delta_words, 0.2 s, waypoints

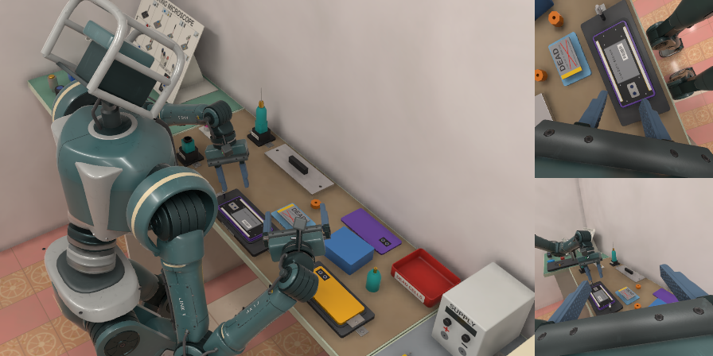R 65 928 993, 1 7 100, 98 -20 0, 110. L -85 1118 1316, 21 94 -28, -98 22 0, 52. Base. Camera 1203, 0 64 77, 100 0 0

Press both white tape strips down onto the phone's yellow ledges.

R right 0 L left 2 down 1 near 5 tipaway 4 ccw 13 tipleft 7
